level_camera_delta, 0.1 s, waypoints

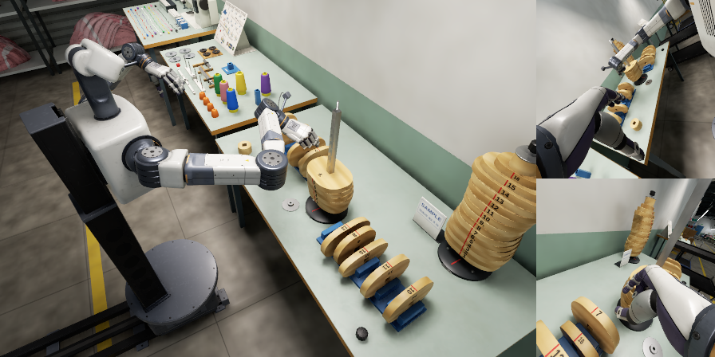R 127 780 1009, 46 88 14, 70 -26 -66, 17, tips 15 25 125, 15 69 126, 7 44 74, -10 40 66, -21 39 59. L -459 664 1252, 30 94 -17, -82 34 46, 96, tips 15 12 123, 21 -106 124, 4 -106 125, -13 -107 122, -28 -104 102. Base. Camera 998, -4 69 72, 100 6 0

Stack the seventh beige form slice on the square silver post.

R530520530511527519499t500499500i500500500m500500500r500500500l500500500 L501501500500499500500 B500500500
